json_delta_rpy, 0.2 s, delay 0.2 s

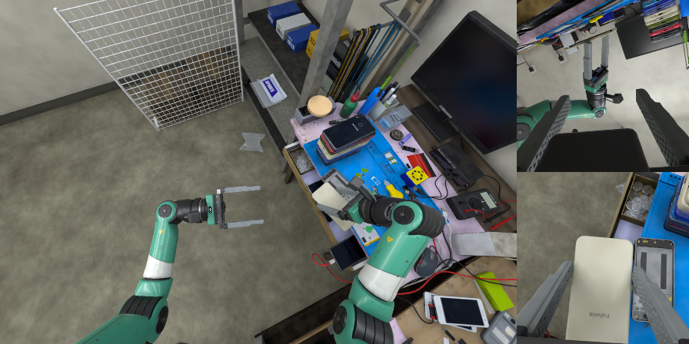R 458 -141 78, 25 40 -88, 85 -52 0, 73. L 357 59 125, 42 -91 5, 87 41 28, 80. Base. Camera 252 19 662, 34 12 -93, 34 -94 0

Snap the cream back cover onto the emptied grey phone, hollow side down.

{"right": {"position": {"x": 18.6, "y": -4.8, "z": -6.4}, "grip": 0.84}}
